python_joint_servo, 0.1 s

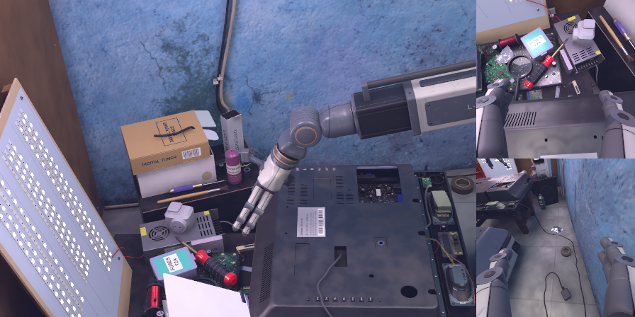R joints 4 71 149 57 -90 -18, 559 -2 136, -12 85 -52, 99 9 -7, 126, tips 0 -75 146, 12 74 147, -12 74 147. L joints 91 79 81 1 -47 79, 40 790 140, 0 52 -85, 99 -14 -9, 126, tips 0 75 145, 12 -74 146, -12 -74 147. Torso joints 174. Camera -1136 638 1126, 80 11 -58, 8 -99 -8
right.servo_j([0.073, 1.244, 0.149, 0.992, -1.574, -0.306])
right.gripper.move(0.126)
right.move_thumb(0.000, -0.075, 0.146)
right.move_index(0.012, 0.074, 0.147)
right.move_middle(-0.012, 0.074, 0.147)
left.servo_j([1.591, 1.376, 0.081, 0.010, -0.824, 1.383])
left.gripper.move(0.126)
left.move_thumb(0.000, 0.075, 0.145)
left.move_index(0.012, -0.074, 0.146)
left.move_middle(-0.012, -0.074, 0.147)
torso.move(0.174)

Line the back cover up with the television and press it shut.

left.servo_j([1.603, 1.373, 0.083, 0.020, -0.840, 1.438])
left.move_middle(-0.012, -0.074, 0.146)
